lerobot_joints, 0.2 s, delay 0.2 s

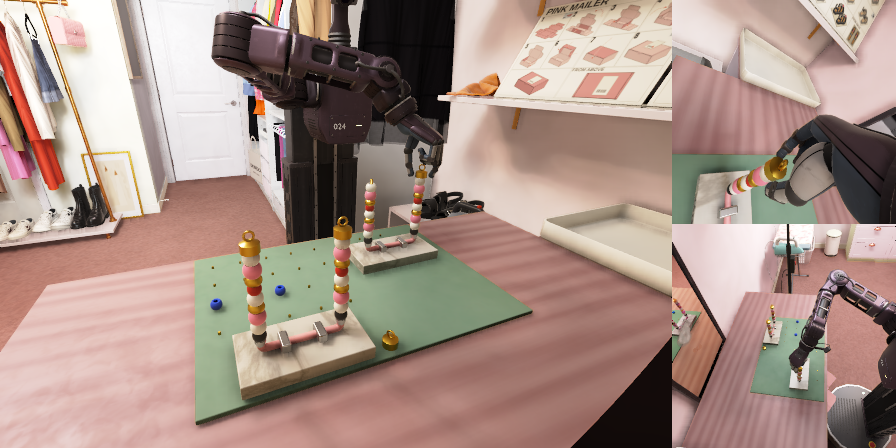R joints 109 36 -108 116 78 -46 37, 469 0 198, 1 0 -100, 65 76 0, 18, tips 10 17 105, 16 58 106, 6 38 63, -8 35 56, -17 33 50. Torso joints 660. Base. Camera 992 -435 370, -83 38 -41, 41 91 1
{"j1.pos": 108.6, "j2.pos": 36.1, "j3.pos": -108.2, "j4.pos": 115.6, "j5.pos": 78.5, "j6.pos": -45.7, "j7.pos": 37.3, "grip.pos": 23, "thumb_x.pos": 10.2, "thumb_y.pos": 17.1, "thumb_z.pos": 104.8, "index_x.pos": 15.7, "index_y.pos": 58.2, "index_z.pos": 106.3, "middle_x.pos": 5.5, "middle_y.pos": 38.0, "middle_z.pos": 62.8, "ring_x.pos": -7.9, "ring_y.pos": 35.1, "ring_z.pos": 55.7, "little_x.pos": -17.4, "little_y.pos": 32.9, "little_z.pos": 50.2, "t1.pos": 659.7, "forward.pos": 0.0, "left.pos": 0.0, "turn_left.pos": 0.0}

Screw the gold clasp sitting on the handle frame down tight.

{"j1.pos": 108.6, "j2.pos": 36.1, "j3.pos": -108.2, "j4.pos": 115.6, "j5.pos": 78.4, "j6.pos": -45.6, "j7.pos": 37.3, "grip.pos": 1, "thumb_x.pos": 2.6, "thumb_y.pos": 30.2, "thumb_z.pos": 104.5, "index_x.pos": 24.1, "index_y.pos": 44.9, "index_z.pos": 105.0, "middle_x.pos": 5.5, "middle_y.pos": 37.5, "middle_z.pos": 62.2, "ring_x.pos": -7.9, "ring_y.pos": 35.2, "ring_z.pos": 55.8, "little_x.pos": -17.1, "little_y.pos": 33.4, "little_z.pos": 49.8, "t1.pos": 659.7, "forward.pos": -0.1, "left.pos": 0.0, "turn_left.pos": 0.0}
